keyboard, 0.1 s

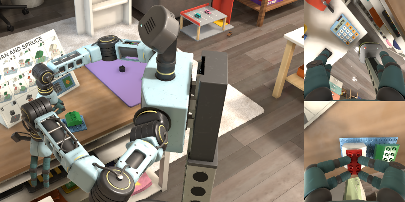R -392 1154 1299, 1 100 -1, 94 0 34, 12, tips 19 -14 109, 19 14 109, -19 15 109, -19 -15 109. L -284 945 834, 0 100 0, 14 0 99, 112, tips 19 66 131, 19 -66 131, -19 -66 131, -19 66 131. Base. Camera 1231, 2 63 78, 100 -3 0

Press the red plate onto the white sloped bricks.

R> d1 f1 x12 ring 0 1 -1
